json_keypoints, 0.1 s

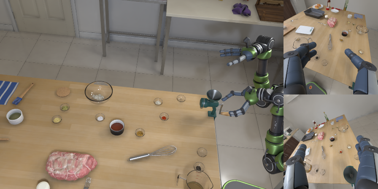R 528 -229 483, 88 37 -30, 28 -91 -30, 126, tips 0 -75 146, 12 74 147, -12 74 147. L 461 1 381, 75 43 -50, 50 -86 0, 74, tips 0 46 146, 12 -45 147, -12 -45 147. Base. Camera 631 995 1412, 18 -65 -74, -95 -32 5
{"right": {"points": [423.1, -274.0, 519.0, 507.9, -162.9, 504.6, 549.0, -296.0, 460.7], "thumb": [0.0, -74.9, 145.6], "index": [11.5, 73.7, 146.7], "middle": [-11.5, 73.7, 146.7]}, "left": {"points": [370.5, -50.8, 440.9, 484.2, -39.2, 381.4, 437.0, 42.0, 381.1], "thumb": [0.0, 46.2, 145.9], "index": [11.5, -44.9, 146.9], "middle": [-11.5, -44.9, 146.9]}, "base": [0.0, 0.0, 0.000]}

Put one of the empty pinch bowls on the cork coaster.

{"right": {"points": [423.0, -274.4, 519.0, 507.7, -163.3, 504.6, 548.9, -296.4, 460.7], "thumb": [0.0, -74.8, 145.6], "index": [11.5, 73.6, 146.8], "middle": [-11.5, 73.6, 146.8]}, "left": {"points": [370.3, -51.3, 440.9, 484.0, -39.6, 381.5, 436.8, 41.5, 381.2], "thumb": [0.0, 46.5, 145.9], "index": [11.5, -43.8, 146.9], "middle": [-11.5, -43.8, 146.9]}, "base": [-0.9, 41.2, -0.031]}
